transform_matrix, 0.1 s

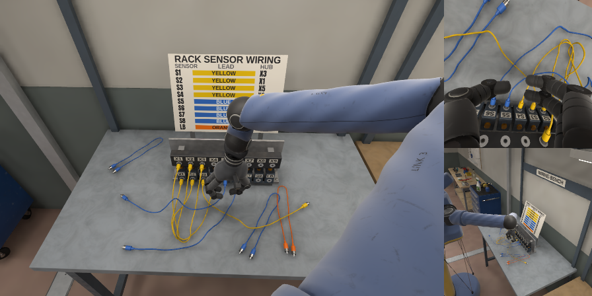R 675 -283 115, -1 13 -99, -14 98 13, 24, tips 0 -24 158, 15 22 160, -15 22 160. Base. Camera 157 -264 853, 72 -1 -70, -2 -100 0
matrix: -0.990 -0.143 -0.014 0.675 -0.143 0.981 0.134 -0.283 -0.005 0.135 -0.991 0.115; gripper: 0.024; thumb: 0.000 -0.024 0.158; index: 0.015 0.022 0.160; middle: -0.015 0.022 0.160
base: 0.000 0.000 0.000

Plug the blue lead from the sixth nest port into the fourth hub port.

matrix: -0.941 -0.335 -0.046 0.653 -0.338 0.936 0.104 -0.224 0.008 0.113 -0.994 0.129
